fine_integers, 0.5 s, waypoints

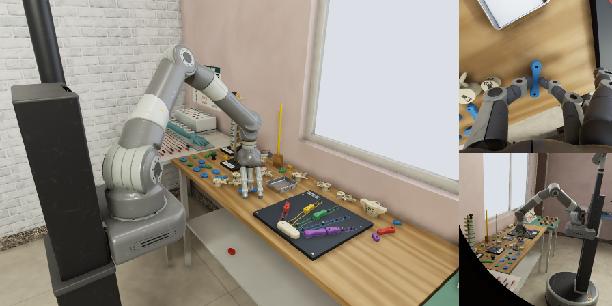R 593 192 38, -4 -8 -100, -50 -86 9, 8, tips 0 -17 176, 30 113 166, 0 15 178, -30 113 166. Base. Camera -127 -684 644, 53 76 -37, 82 -58 0
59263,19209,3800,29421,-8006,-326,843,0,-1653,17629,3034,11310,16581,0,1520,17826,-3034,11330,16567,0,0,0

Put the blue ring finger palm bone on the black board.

59405,13719,6876,29445,-7956,-372,0,0,-1406,17550,3034,11325,16567,0,1027,17632,-3034,11373,16502,0,0,1
